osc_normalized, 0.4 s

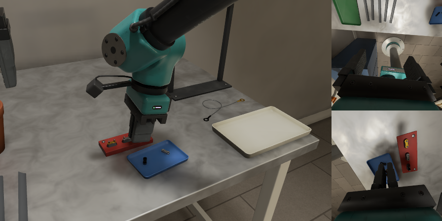R 701 6 68, -1 18 -98, 100 3 0, 7. L 561 255 291, 0 0 -100, 0 -100 0, 94. Camera 226 173 423, 78 -37 -51, -40 -91 4

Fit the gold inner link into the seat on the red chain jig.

[0.259, 0.285, -0.016, -0.008, -0.004, 0.111, 0.99, 0.000, -0.001, 0.000, 0.000, 0.000, 0.000, -1.00]
